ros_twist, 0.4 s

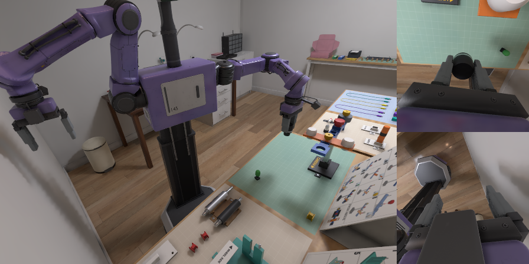R 204 -487 397, 0 0 -100, 0 -100 0, 94. L 384 376 208, 0 0 -100, 15 -99 0, 41. Base. Camera 850 -295 682, -77 36 -53, 48 87 -10

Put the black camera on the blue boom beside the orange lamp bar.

right_twist: {linear: {x: 0.000, y: 0.000, z: 0.000}, angular: {x: 0.00, y: 0.00, z: 0.00}}
right_gripper: {position: 0.094}
left_twist: {linear: {x: 0.126, y: -0.089, z: 0.162}, angular: {x: 0.00, y: 0.00, z: -0.07}}
left_gripper: {position: 0.031}
cmd_vel: {linear: {x: 0.000, y: 0.000}, angular: {z: 0.000}}
